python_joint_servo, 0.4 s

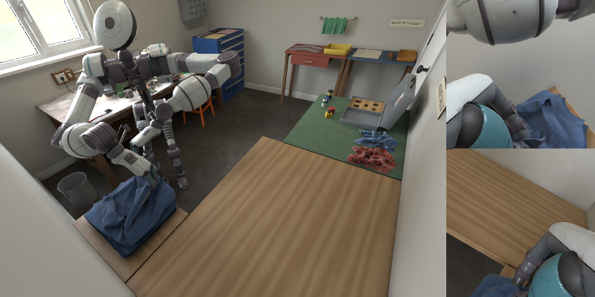R joints 98 17 -51 76 64 -78 6, 879 51 172, -12 7 -99, 74 67 -4, 3, tips 22 49 152, 30 71 153, 6 73 154. L joints 128 48 -108 117 56 -27 42, 711 9 153, 19 -24 -95, -62 73 -30, 0, tips 22 -49 152, 29 -69 155, 6 -68 153. Torso joints 395. Base. Camera 1538 240 797, -76 15 -63, 26 96 -8
right.servo_j([1.707, 0.304, -0.893, 1.328, 1.115, -1.359, 0.102])
right.gripper.move(0.003)
right.move_thumb(0.022, 0.049, 0.152)
right.move_index(0.030, 0.071, 0.153)
right.move_middle(0.006, 0.073, 0.154)
left.servo_j([2.236, 0.842, -1.887, 2.047, 0.971, -0.479, 0.729])
left.gripper.move(0.000)
left.move_thumb(0.022, -0.049, 0.152)
left.move_index(0.029, -0.069, 0.155)
left.move_middle(0.006, -0.068, 0.153)
torso.move(0.395)
base.move(0.000, 0.000, 0.000)

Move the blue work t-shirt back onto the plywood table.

right.servo_j([1.704, 0.339, -0.886, 1.408, 1.029, -1.346, 0.234])
right.gripper.move(0.000)
right.move_thumb(0.022, 0.053, 0.150)
right.move_index(0.029, 0.066, 0.152)
right.move_middle(0.006, 0.071, 0.153)
left.servo_j([2.236, 0.842, -1.887, 2.048, 0.970, -0.481, 0.730])
left.move_thumb(0.023, -0.057, 0.150)
left.move_index(0.029, -0.063, 0.153)
left.move_middle(0.006, -0.067, 0.153)
